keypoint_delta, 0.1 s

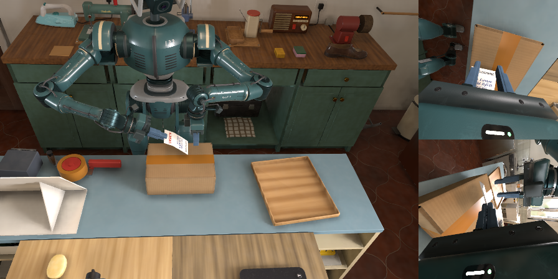R -126 867 904, 90 43 5, 43 -90 2, 0. L -1 881 913, 0 100 -1, 8 -1 -100, 35. Base. Camera 1056, 4 69 72, 100 -6 0

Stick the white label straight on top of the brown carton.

R502519499502496501499504501 L486507499500500499500500499 B500500500
